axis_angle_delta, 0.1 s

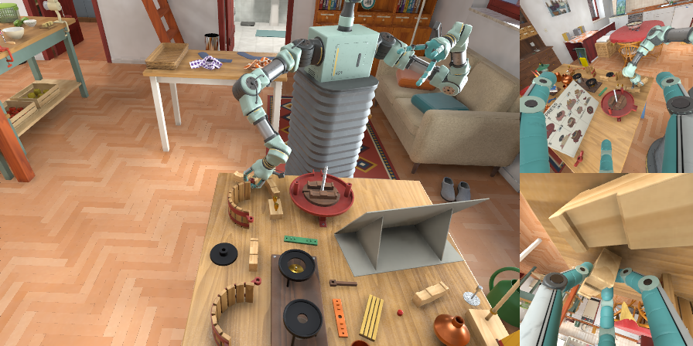R 312 -540 33, -40 -36 -84, 66 -75 0, 23, tips 0 -30 151, 11 8 146, -12 9 146. L 423 77 541, 23 -92 -32, -90 -32 28, 142, tips 0 82 147, 71 -41 147, -71 -41 147. Base. Camera 1367 -901 940, -74 28 -61, 34 94 3

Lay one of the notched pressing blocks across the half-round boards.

right position: 0.1 0.4 1.8; rotation: 0.47 -0.01 0.88 0.6; gripper: 0.8; thumb: 0.0 1.7 -0.5; index: -0.4 -1.2 -0.4; middle: 0.6 -1.3 -0.5
left position: 0.0 0.0 0.0
